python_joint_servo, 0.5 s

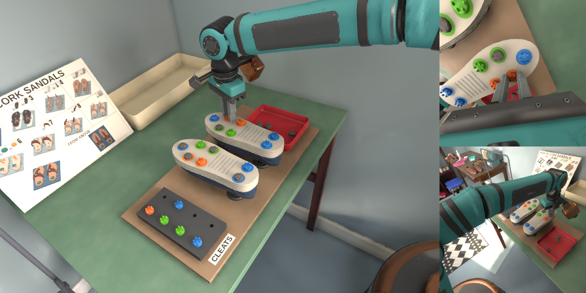R joints -13 16 89 0 75 111, 793 171 119, 0 0 -100, 99 -13 0, 19. Camera 280 603 610, 59 -44 -67, -67 -74 -10
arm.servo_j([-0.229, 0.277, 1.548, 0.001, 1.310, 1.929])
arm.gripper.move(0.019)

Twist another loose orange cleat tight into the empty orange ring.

arm.servo_j([-0.230, 0.278, 1.550, 0.000, 1.308, 2.379])
arm.gripper.move(0.000)
